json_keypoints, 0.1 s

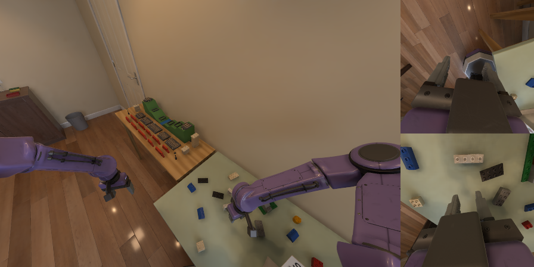R 327 -193 95, 1 -1 -100, 25 -97 1, 36. L 474 324 141, 0 0 -100, 9 -100 0, 73. Base. Camera 134 -9 770, 75 -8 -65, -11 -99 0
{"right": {"points": [325.5, -191.1, 215.0, 319.5, -165.2, 94.6, 333.6, -219.9, 95.4]}, "left": {"points": [474.3, 324.2, 261.3, 478.9, 277.9, 141.2, 470.1, 371.0, 141.4]}, "base": [0.0, 0.0, 0.000]}

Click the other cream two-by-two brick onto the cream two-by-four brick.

{"right": {"points": [288.8, -114.3, 194.7, 282.8, -87.1, 74.6, 295.9, -142.0, 74.8]}, "left": {"points": [474.3, 324.3, 261.2, 478.9, 277.9, 141.2, 470.1, 370.9, 141.3]}}
